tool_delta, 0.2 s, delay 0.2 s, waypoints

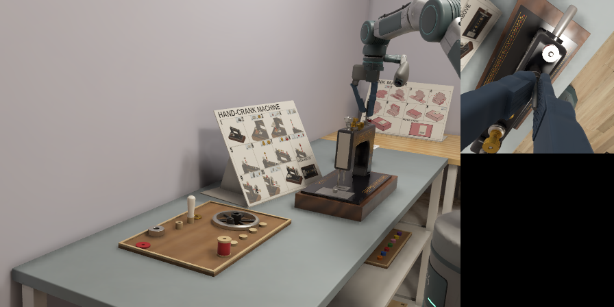R 452 258 1768, -1 100 -3, 97 0 -24, 4. Base. Camera 521, 1 23 97, 100 -5 0

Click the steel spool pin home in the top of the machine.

R501500511500500500496 B501500500
